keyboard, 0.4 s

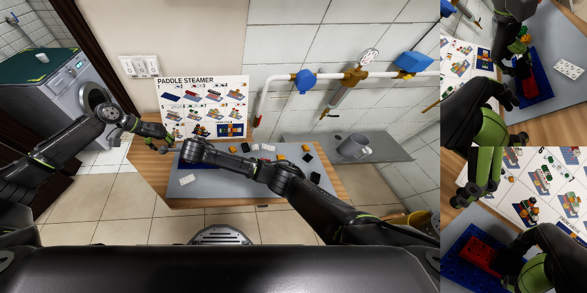R -98 559 357, 0 100 1, 0 -1 100, 25, tips 15 25 124, 24 66 125, 7 66 124, -10 43 56, -22 42 51. L -243 507 364, -1 100 1, -97 0 -23, 41, tips 15 -18 124, 24 -75 126, 6 -74 125, -10 -40 66, -21 -39 60. Base. Head 0 54. Camera 608, 0 81 59, 100 0 0

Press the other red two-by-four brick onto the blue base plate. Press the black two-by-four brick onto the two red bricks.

R> x13 thumb -4 -35 13 index 3 19 6 middle 1 17 6 L> x7 thumb 0 -3 0 index 0 2 0 middle 0 2 0 ring -1 0 0 little 0 -1 0
